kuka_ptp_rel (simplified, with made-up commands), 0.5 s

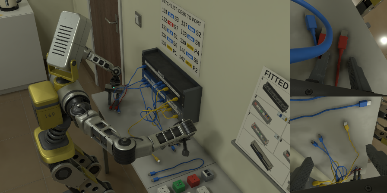R joints 100 80 -103 87 -56 83 95, 413 -389 185, 2 53 -85, -100 3 0, 100. L joints 85 59 -115 96 -67 66 -107, 362 255 16, -31 -33 -89, -73 68 0, 36. Torso joints 375. Base. Camera -209 -1341 1245, 37 73 -57, 89 -45 0

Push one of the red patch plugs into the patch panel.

L: PTP_REL {A1 1.90, A2 0.06, A3 -3.09, A4 5.34, A5 -1.22, A6 -3.25, A7 4.24}
L: GRIP(24.1)
